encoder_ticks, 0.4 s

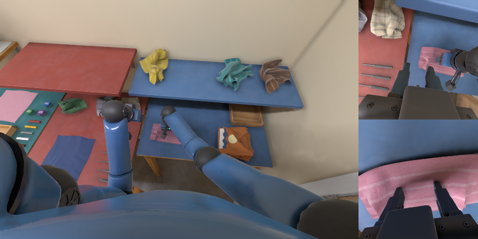R joints -37 33 46 0 -79 39, 504 105 814, 0 0 -100, -4 -100 0, 61. L joints 7 -2 137 3 -107 -5, 455 248 1052, 46 0 -89, 1 -100 0, 34. Torso joints 753. Base. Camera 96 7 1664, 51 6 -86, 11 -99 0
1626,2421,2576,2047,1148,2495,61,2127,2024,3602,2086,826,1994,34,753,0,0,2048

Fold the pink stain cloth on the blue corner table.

1627,2423,2566,2048,1154,2494,55,2127,2026,3601,2086,825,1994,34,753,0,0,2048
